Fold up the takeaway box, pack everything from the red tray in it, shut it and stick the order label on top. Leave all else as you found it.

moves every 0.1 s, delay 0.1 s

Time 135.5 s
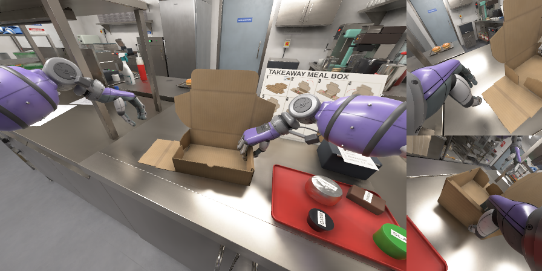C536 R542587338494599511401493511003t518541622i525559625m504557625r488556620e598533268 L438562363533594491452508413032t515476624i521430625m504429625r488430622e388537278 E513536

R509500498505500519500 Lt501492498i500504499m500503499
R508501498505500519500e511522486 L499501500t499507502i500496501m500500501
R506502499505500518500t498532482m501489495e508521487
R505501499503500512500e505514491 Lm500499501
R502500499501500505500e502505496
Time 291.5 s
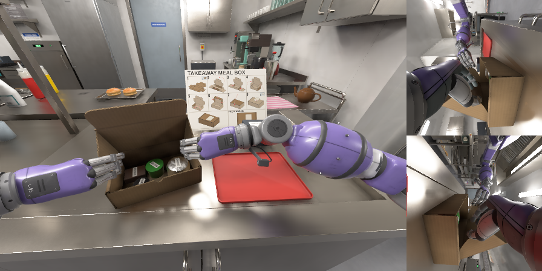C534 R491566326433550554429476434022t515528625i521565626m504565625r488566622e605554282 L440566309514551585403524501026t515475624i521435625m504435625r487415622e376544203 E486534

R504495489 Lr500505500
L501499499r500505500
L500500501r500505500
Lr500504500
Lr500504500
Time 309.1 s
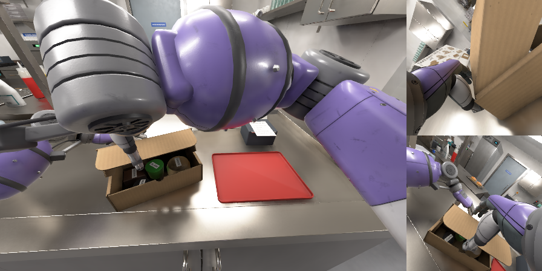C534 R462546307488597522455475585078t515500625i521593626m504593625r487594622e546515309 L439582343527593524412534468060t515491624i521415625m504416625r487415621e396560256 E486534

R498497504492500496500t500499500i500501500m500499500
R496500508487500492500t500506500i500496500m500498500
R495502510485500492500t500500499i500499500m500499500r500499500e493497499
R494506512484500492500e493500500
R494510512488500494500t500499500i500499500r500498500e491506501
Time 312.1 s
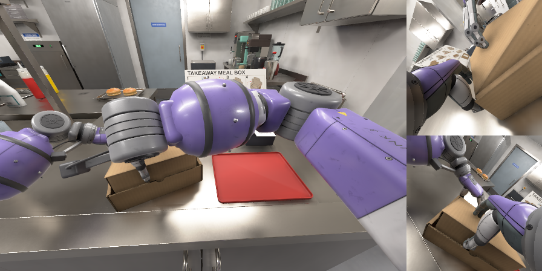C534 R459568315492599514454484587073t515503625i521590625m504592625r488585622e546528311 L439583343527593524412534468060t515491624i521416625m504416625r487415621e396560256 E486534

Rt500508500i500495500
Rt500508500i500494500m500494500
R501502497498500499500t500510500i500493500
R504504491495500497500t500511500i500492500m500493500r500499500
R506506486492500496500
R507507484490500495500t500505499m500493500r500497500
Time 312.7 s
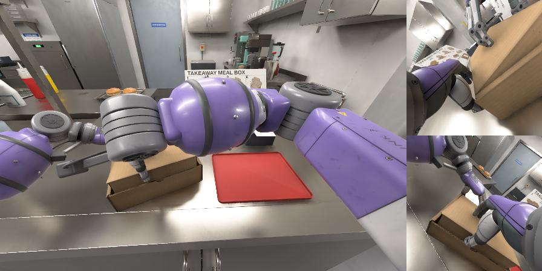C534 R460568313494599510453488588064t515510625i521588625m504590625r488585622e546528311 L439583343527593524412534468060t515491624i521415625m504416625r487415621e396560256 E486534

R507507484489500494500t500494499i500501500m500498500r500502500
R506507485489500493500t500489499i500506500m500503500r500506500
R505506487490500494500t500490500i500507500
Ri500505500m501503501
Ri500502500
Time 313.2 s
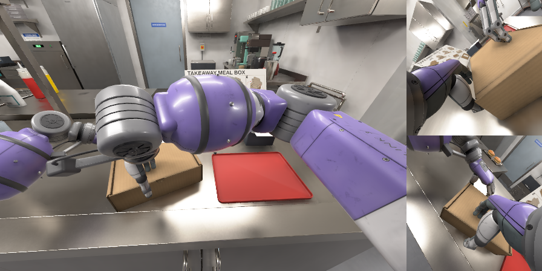C534 R463571305504600493453508588069t515506624i521590625m504589625r488589622e544529311 L439583343527593524412534468060t515491624i521415625m504416625r487415621e396560256 E486534

hold
R500500500i500498500
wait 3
Rm500499500
R499501501
R499502501
R500502500499500500500
R500502500
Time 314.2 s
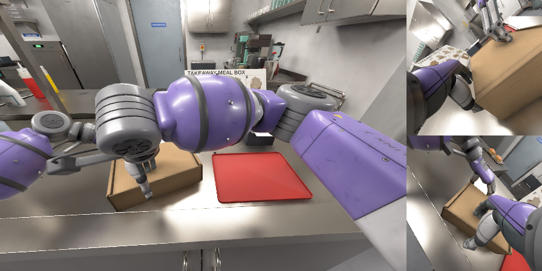C534 R463572304505600492454510588071t515504624i521590625m504589625r488589622e544529311 L439583344527593524412534468060t515491624i521415625m504416625r487415621e396560256 E486534

hold
hold
hold
R500480500 L496481501498497504500
R500462500 L491462501496494508500
R500466499 L490448496495492512500
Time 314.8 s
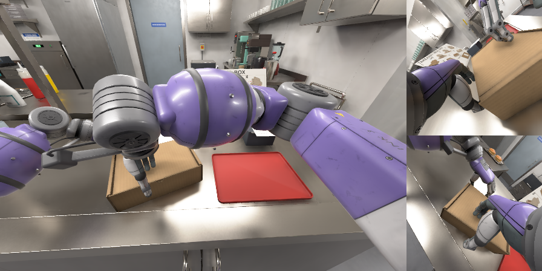C534 R463566304505599491454510588071t515504624i521590625m504590625r488590622e544528311 L438578344523594523411531465060t515491624i521415625m504416625r487415621e396559256 E486534

R501487499 L493452490494492514500
L496467492495494510500
R500500501
hold
hold
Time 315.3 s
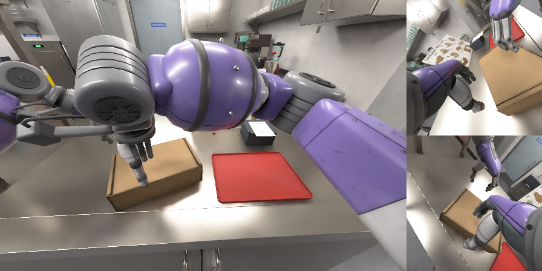C534 R463561304505599491454510588071t515504624i521590625m504590625r488590622e544524310 L434562341507598518412514455060t515491624i521415625m504416625r487415621e393546258 E486534

hold
hold
L501500499
hold
hold
hold
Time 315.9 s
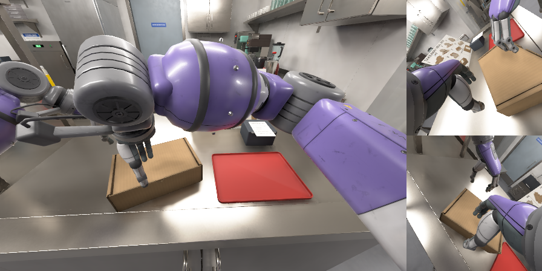C534 R463561304505599491454510588071t515504624i521590625m504590625r488590622e544524310 L434562341507598518412514455060t515491624i521415625m504416625r487415621e393546258 E486534

B496500500
B484500500
B470500500
B463500501
B469500501
hold
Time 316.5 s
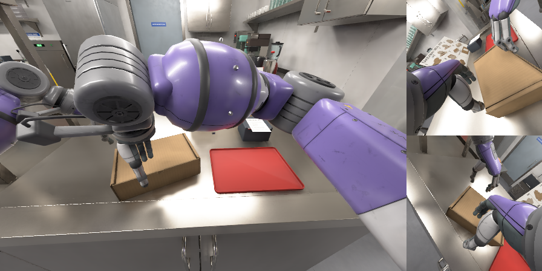C534 R463561304505599490454511588071t515504624i521590625m504590625r488590622e544523308 L435562340507598518412514455060t515491624i521415625m504416625r487415621e394546255 E486534

hold
hold
hold
hold
hold
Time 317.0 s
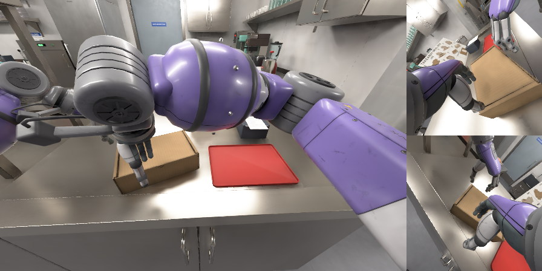C534 R463561304505599491454511588071t515504624i521590625m504590625r488590622e544523310 L434562340507598518412514455060t515491624i521415625m504416625r487415621e393546257 E486534

hold
hold
hold
R503500502501500500500t500502500i500498500r500499500
R517499513506502502500t500507500i500493500m500494500r500494500
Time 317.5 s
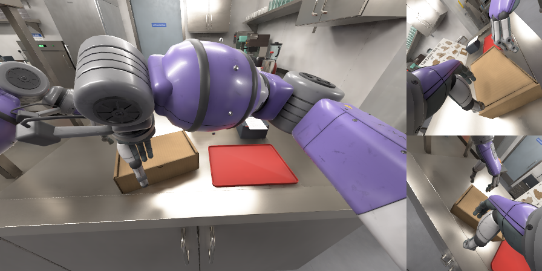C534 R463561304505599491454510588071t515504624i521590625m504590625r488590622e544524310 L434562341507598518412514455060t515491624i521415625m504416625r487415621e393546258 E486534

R534498526510504504500t500512500i500488500m500488500r500488500
R544497533513506506500t500512500i500487500m500488500r500488500
R544497533514506506500t500511500i500488500m500488500r500488500
R543497533514506505500t500510500i500495500m500495500r500495500e553506490
R543497533514505504500t500502500i500495500m500495500r500495500e552506486
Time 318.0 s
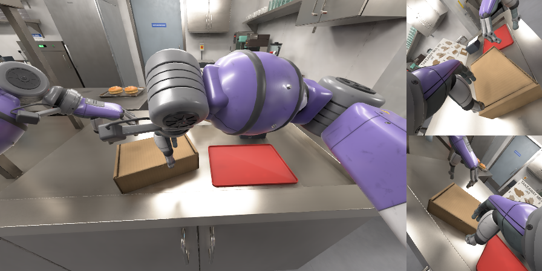C534 R477560315498600505459494591046t515516624i521576625m504578626r488577622e563526309 L434562341507598518412515455060t515491624i521415625m504416625r487415621e393546258 E486534

R544497533514505505500t500502500m500496500r500497500e552508482
R544498533514506505500t500501500i500499500m500499500e550510479
R544498533514506505500t501514498i500494499m500496499e545512476
R543497533514506505500t500501500i500499500m500499500e544510473
R543500532513506505500t500508498i500494499m500496499
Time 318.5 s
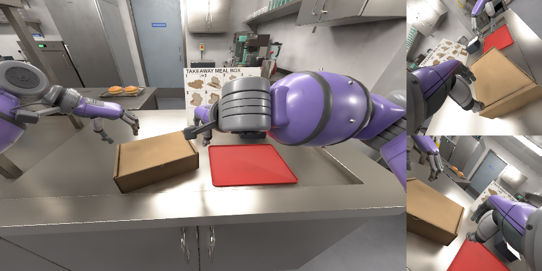C534 R501558335491594533471466589029t515525624i521569625m504570625r488570622e588530299 L434562341507598518412515455060t515491624i521415625m504416625r487415621e393546258 E486534

R544500532514506505500t499495501i500502501m500501500
R546507525514506504500m500501500
R549513518514508503500
R550517513513508502500
R550518513513508501500i500501500
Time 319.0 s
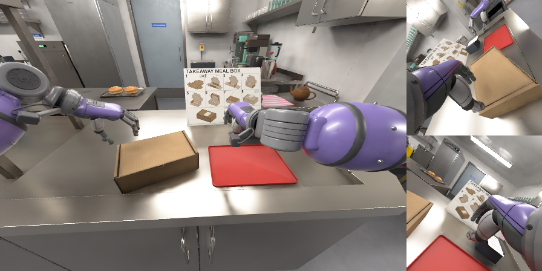C534 R524560350489582556484443581029t515525624i521568626m504569625r488570622e607537283 L434562341507598518412515455060t515491624i521415625m504416625r487415621e393546258 E486534

R550518513513508501500
R551518514514509502500
R550517514514509502500
R547516513512508502500
R530510508508505501500
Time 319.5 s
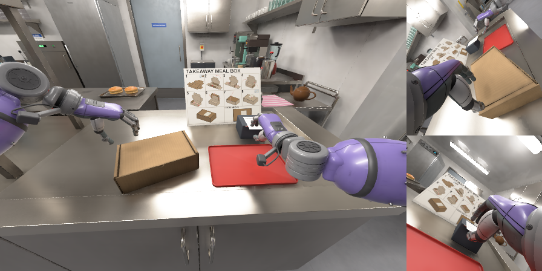C534 R551568357497567574497426567030t515524625i521569626m504569625r488570622e617540267 L434562341507598518412515455060t515491624i521415625m504416625r487415621e393546258 E486534

hold
R501500501
hold
R500501502501500500500
R501508510506500500500
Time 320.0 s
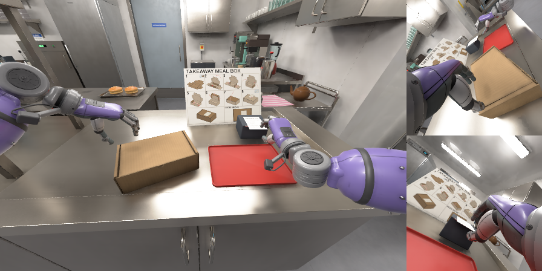C534 R559571359500561579500421561030t515524625i521569626m504569625r488570622e619540265 L434562341507598518412514455060t515491624i521415625m504416625r487415621e393546258 E486534

R502514518510499500500e492508515
R501512522508499500500e491508516
R500504523
R499502522
R500500521
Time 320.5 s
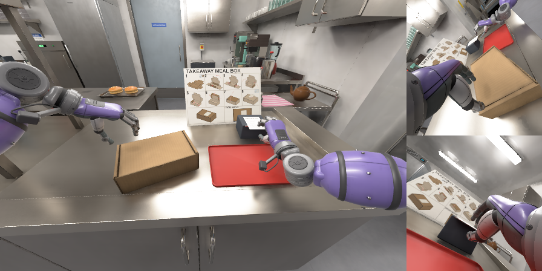C534 R559574368499553585499415553030t515524625i521569626m504569625r488570622e615543270 L434562341507598518412514455060t515491624i521415625m504416625r487415621e393546258 E486534

R500500513
R500500505
hold
Rt500504500i500496500m500498500r500497500
Rt500506500i500494500m500496500r500495500
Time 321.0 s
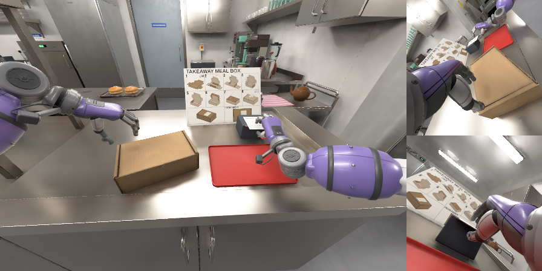C534 R559575374499553585499415553030t515524625i521569626m504569625r488570622e613545274 L434562341507598518412514455060t515491624i521415625m504416625r487415621e393546258 E486534

Ri500494500m500496500r500495500
Rt500505500i500493500m500495500r500495500
Rt500504500i500494500m500495500r500495500
Rt500505500i500493500m500495500r500495500
Rt500505500i500493499m500495500r500495500
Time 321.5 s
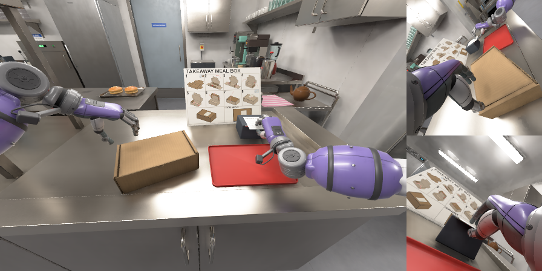C534 R559575374499553585499415553013t515532625i521559626m504562625r488562622e613545274 L434562341507598518412514455060t515491624i521415625m504416625r487415621e393546258 E486534

Rt500505500i500493499m500495500r500495500
Rt500505500i500495500m500495500r500495500
Rt500506500i500499500m500495500r500495500
Rt500503499i500500499m500495500r500495500
Rt500501499m500495500r500496500
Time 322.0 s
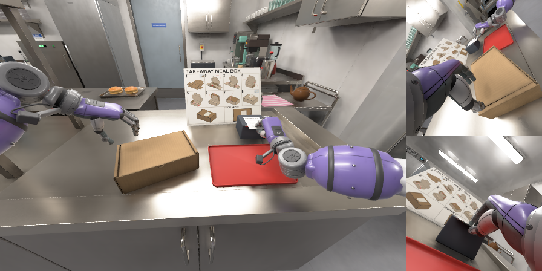C534 R559574373499553585499415553003t515537625i521554626m504555625r488554622e613545274 L434562341507598518412515455060t515491624i521415625m504416625r487415621e393546258 E486534

Rt501509497i499491498m500499499r500494500
Rt501517495i499489497m500498498
Rt502522493i499487496m500496497r500497498
Rt502520493i499488495r501494497
Rt502517494i499487495
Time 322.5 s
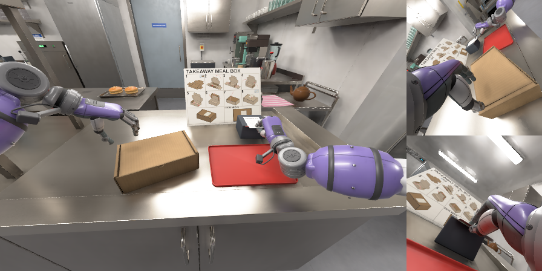C534 R559574374499552585499415552000t515540624i521553626m504553625r487551622e613545274 L434562341507598518412515455060t515491624i521415625m504416625r487415621e393546258 E486534

Ri499486494r502494497
hold
R500502500
R500496499
R500487496m500498499r500496498
R499479494
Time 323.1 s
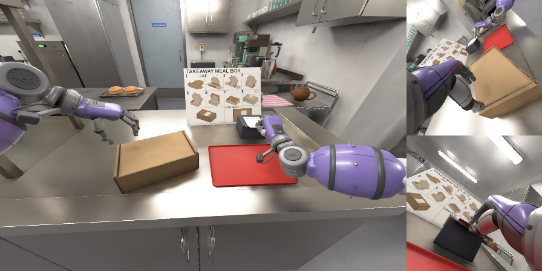C534 R559573373499552585499415552000t516540625i523552626m504553624r488551622e614544273 L434562341507598518412514455060t515491624i521415625m504416625r487415621e393546258 E486534

R499473492
R500470494i497489495m501496498r500500501
R501469495
R500463493
R497460490m500495498r500499499
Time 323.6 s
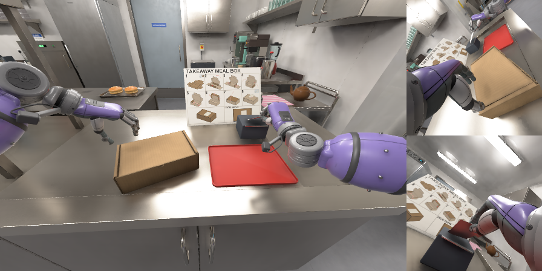C534 R559558370499553585500415553000t514541624i522551625m505554625r488548621e616540269 L434562341507598518412514455060t515491624i521415625m504416625r487415621e393546258 E486534

R479470488499498500500
R460487489499496500500e491499518
R448498491498495500500
R448499491498495499500
R447499490498494500500
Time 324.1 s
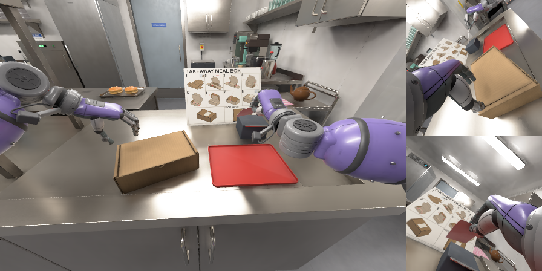C534 R546548365496554584497416554000t514541624i521551625m504554625r488547620e614538273 L434562341507598518412514455060t515491624i521415625m504416625r487415621e393546258 E486534

R447498490499494500500e475503532
R446499490498494500500
R447498490498494499500
R448499490498495500500
R448499489499495500500e464503529
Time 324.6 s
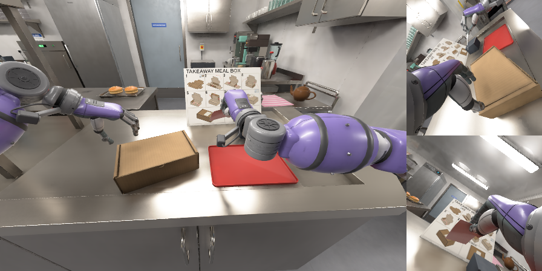C534 R515547360487558581490418557000t514541624i521551625m504554625r488547620e601540290 L434562341507598518412514455060t515491624i521415625m504416625r487415621e393546258 E486534

R450501484499494500500e464502525
R451502479500493500500e467504521 L501500500499500500500t500497500i500504501m500503500r500503500
R454504475501492500500t504515494i498488495e467507517 L505500498495500502500t500492500i500509501m500509500r500508500
R455504472501492500500e466506516 L510499497491500504500t500488500i500512500m500512500r500512500
R456504472501492501500e464506514 L513499497488499505500t500494500i500503500m500501500r500506500
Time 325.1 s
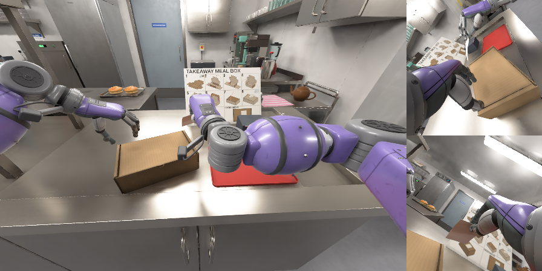C534 R490548350478558579484418555000t514542624i520551625m504554625r488547620e583543302 L436562340505599513412511455049t515486625i521422626m504422626r487421621e394545259 E486534

R456505473501492501500e462508512 L513499497488499504500t501480496i500510498m500505498r500505500
R454505472501492501500e460508511 L508499498492500503500t500499500i500503500m500503500
R458504473501493500500e461506509 Lt500495499i500505499m500504499
R473502482 L500500500t501485496i500511498m500507499
R489501493500498500500 Lt499503501i500498501m500500501
